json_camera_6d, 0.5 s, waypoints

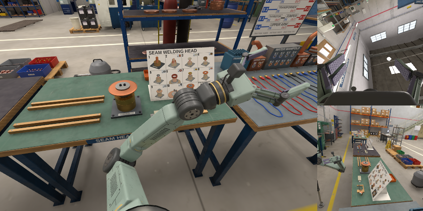R 305 -93 334, 92 -37 -16, -25 -84 48, 120. Base. Head -12 41. Camera 537, 0 -76 -65
{"arm": {"position": [0.305, -0.093, 0.334], "rotation": [0.311, 0.396, 0.864, -0.252, -0.842, 0.477], "gripper": 0.120}, "base": [0.000, 0.000, 0.000], "head": [-0.201, 0.710]}

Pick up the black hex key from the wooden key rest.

{"arm": {"position": [0.354, 0.053, 0.395], "rotation": [-0.389, 0.528, 0.755, 0.044, -0.808, 0.587], "gripper": 0.120}, "base": [0.000, 0.000, 0.000], "head": [-0.201, 0.710]}
